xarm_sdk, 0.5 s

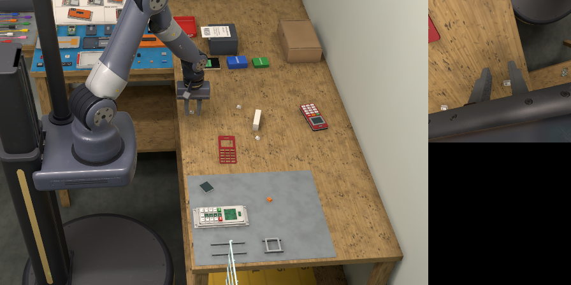R 373 202 53, 0 -1 -100, -100 5 0, 29. Base. Camera 223 -1339 1410, 11 71 -70, 99 -11 4
arm.set_servo_cartesian([373.3, 202.1, 53.4, 179.7, -0.5, -92.6])
arm.set_gripper_position(222)
base.move(0.0, 0.0, 0.0)

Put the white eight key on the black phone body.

arm.set_servo_cartesian([375.3, 257.8, 32.0, 179.6, 0.1, -104.8])
